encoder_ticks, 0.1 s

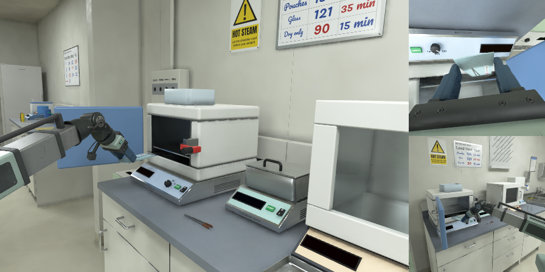R joints -76 105 108 53 -9 -60 12, 269 761 1022, 30 65 -70, -91 41 0, 59. Camera 664 -285 1276, -8 99 -15, 100 8 2
1183,3245,108,53,1950,1364,2180,59

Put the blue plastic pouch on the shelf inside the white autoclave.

1160,3261,113,58,1854,1322,2309,57
